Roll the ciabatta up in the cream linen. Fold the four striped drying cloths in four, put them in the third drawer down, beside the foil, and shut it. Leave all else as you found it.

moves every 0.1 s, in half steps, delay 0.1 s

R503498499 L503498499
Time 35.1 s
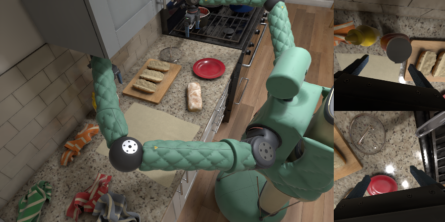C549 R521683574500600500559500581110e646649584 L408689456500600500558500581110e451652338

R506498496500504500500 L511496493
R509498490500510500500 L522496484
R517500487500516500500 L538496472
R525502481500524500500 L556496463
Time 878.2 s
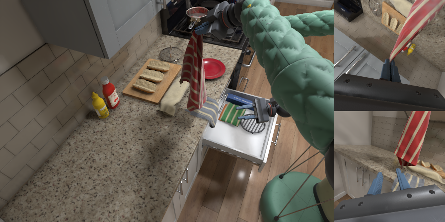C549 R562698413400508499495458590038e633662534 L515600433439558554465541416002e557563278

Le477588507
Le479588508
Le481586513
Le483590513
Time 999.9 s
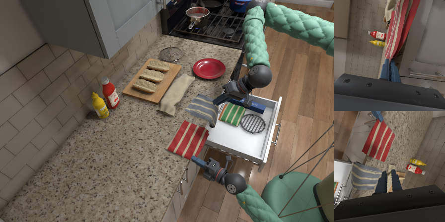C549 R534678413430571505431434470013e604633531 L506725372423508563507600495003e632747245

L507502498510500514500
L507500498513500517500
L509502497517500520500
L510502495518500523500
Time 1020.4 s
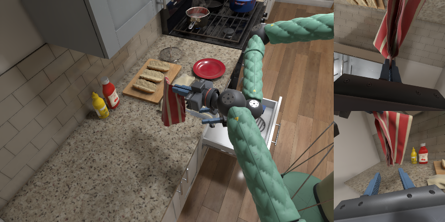C549 R516676394401500489489500599050e611662518 L491633395419518556443500418004e572646245

R476498496
R468498496e480496485
R462496494e476494482
R460496494e477496480
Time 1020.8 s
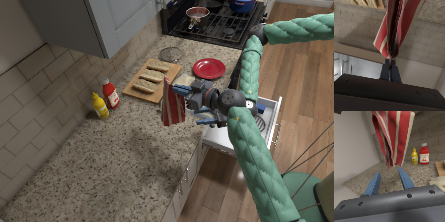C549 R508676393401500489489500599050e608661516 L491633395419518556443500418004e572646245

R460496494e478498478
R460498494e480500479
R460498494e478498478
R463496492e476496478
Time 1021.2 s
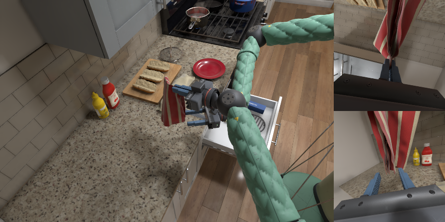C549 R499676392401500490490500599050e604660512 L491633395419518556443500418004e572646245

R463496492e478498476
R464498493e480500477
R473498493e481500479
R485498495e485500482
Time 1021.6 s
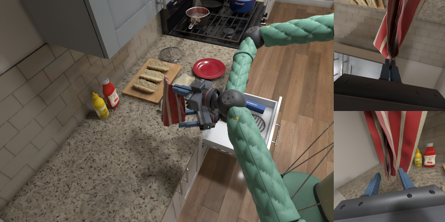C549 R491676391401500490490500599050e601659509 L491633395419518556443500418004e572646245

R494496498
L504496499
hold
R503496499
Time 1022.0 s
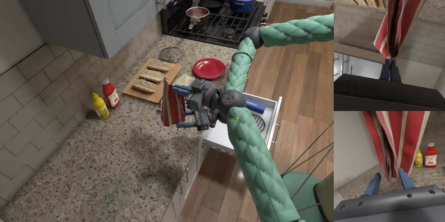C549 R490676391401500489489500599050e600659508 L491632394419518556443500418004e572646245

hold
hold
hold
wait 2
R503496505499500502516
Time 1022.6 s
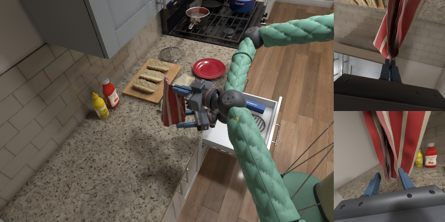C549 R490676390401500489489500599050e600659508 L491633394419518556443500418004e572646245

R501496509
R502498507
hold
hold
